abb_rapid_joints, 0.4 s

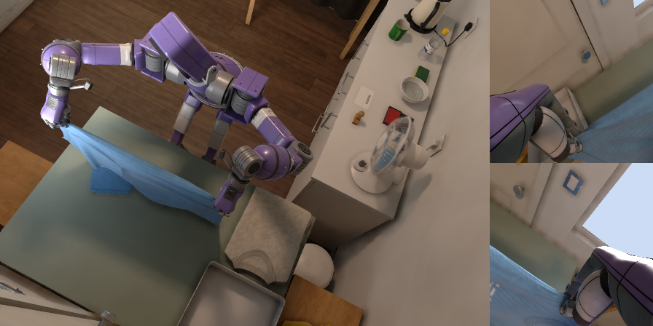R joints 123 59 -49 103 -102 107 -144, 501 -294 1173, -5 0 -100, 100 0 -5, 0, tips 16 30 123, 21 46 124, 3 45 124, -13 47 122. L joints 134 62 -64 101 83 -100 36, 508 297 1171, -5 0 -100, -100 0 5, 1, tips 15 -30 124, 21 -46 124, 3 -46 125, -13 -47 122. Torso joints 382. Base. Camera 916 343 2426, -42 -3 -91, -41 90 16
T_ROB_R: MoveAbsJ [123.4,59.4,-48.6,103.1,-102.3,107.0,-143.6], vmax, fine, tool0;
T_ROB_R: g_MoveTo 0.3;
T_ROB_R: Set_thumb [15.7,29.8,123.5];
T_ROB_R: Set_index [20.6,45.7,124.1];
T_ROB_R: Set_middle [3.1,44.5,123.9];
T_ROB_R: Set_ring [-12.7,47.4,121.9];
T_ROB_L: MoveAbsJ [133.7,62.5,-63.6,101.4,82.6,-99.8,36.2], vmax, fine, tool0;
T_ROB_L: g_MoveTo 1.1;
T_ROB_L: Set_thumb [15.1,-29.9,124.2];
T_ROB_L: Set_index [20.6,-46.0,124.2];
T_ROB_L: Set_middle [2.5,-46.0,125.0];
T_ROB_L: Set_ring [-12.8,-46.5,121.8];
Set_torso [381.6];
Set_base [0.0,0.0,0.0];

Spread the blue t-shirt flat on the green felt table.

T_ROB_R: MoveAbsJ [128.3,60.9,-50.8,104.3,-100.8,105.9,-142.9], vmax, fine, tool0;
T_ROB_R: g_MoveTo 0.0;
T_ROB_R: Set_thumb [18.5,61.3,110.2];
T_ROB_R: Set_index [18.7,27.8,114.9];
T_ROB_R: Set_middle [5.2,37.1,119.6];
T_ROB_R: Set_ring [-12.7,47.6,121.9];
T_ROB_L: MoveAbsJ [135.8,63.0,-62.0,102.4,82.7,-100.4,36.6], vmax, fine, tool0;
T_ROB_L: g_MoveTo 0.0;
T_ROB_L: Set_thumb [19.2,-64.5,109.6];
T_ROB_L: Set_index [18.5,-27.8,114.1];
T_ROB_L: Set_middle [4.9,-37.8,119.5];
T_ROB_L: Set_ring [-12.8,-47.4,121.8];
Set_torso [383.0];
